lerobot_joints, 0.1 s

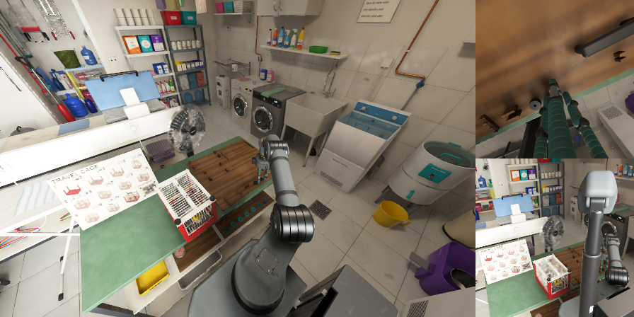R joints 80 -42 74 53 -17 62 -70, 476 -458 23, 0 0 -100, 27 -96 0, 36. Torso joints 847. Base. Camera 6 117 848, 59 -47 -66, -62 -78 0
{"j1.pos": 80.2, "j2.pos": -42.2, "j3.pos": 73.8, "j4.pos": 53.2, "j5.pos": -16.6, "j6.pos": 62.1, "j7.pos": -70.3, "grip.pos": 28, "t1.pos": 846.5, "forward.pos": 0.0, "left.pos": 0.0, "turn_left.pos": 0.0}

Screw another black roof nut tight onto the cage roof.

{"j1.pos": 80.2, "j2.pos": -42.2, "j3.pos": 73.7, "j4.pos": 53.3, "j5.pos": -16.6, "j6.pos": 62.1, "j7.pos": -70.3, "grip.pos": 0, "t1.pos": 846.5, "forward.pos": 0.0, "left.pos": 0.0, "turn_left.pos": 0.0}
